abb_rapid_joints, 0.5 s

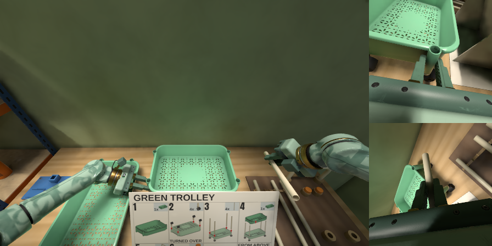R joints 28 74 -33 124 80 -67 -73, 454 -319 1032, 53 24 -81, -54 -65 -54, 14. L joints 35 43 -54 76 142 -70 103, 438 155 884, 0 -90 -44, -100 0 0, 21. Torso joints 406. Base. Head 0 38. Camera 130 0 1456, 79 0 -61, 0 -100 0
T_ROB_R: MoveAbsJ [27.9,74.3,-33.4,123.9,79.7,-66.8,-72.9], vmax, fine, tool0;
T_ROB_R: g_MoveTo 13.8;
T_ROB_L: MoveAbsJ [35.1,42.7,-53.9,75.7,142.3,-70.2,102.5], vmax, fine, tool0;
T_ROB_L: g_MoveTo 21.0;
Set_torso [406.0];
Set_base [0.0,0.0,0.0];
Set_head [0.1,37.8];

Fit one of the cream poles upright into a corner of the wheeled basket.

T_ROB_R: MoveAbsJ [49.6,59.6,-37.6,117.4,102.9,-86.2,-37.2], vmax, fine, tool0;
T_ROB_R: g_MoveTo 0.0;
T_ROB_L: MoveAbsJ [35.2,42.7,-54.1,75.7,142.1,-70.2,102.8], vmax, fine, tool0;
T_ROB_L: g_MoveTo 0.0;
Set_base [-0.1,0.0,0.0];
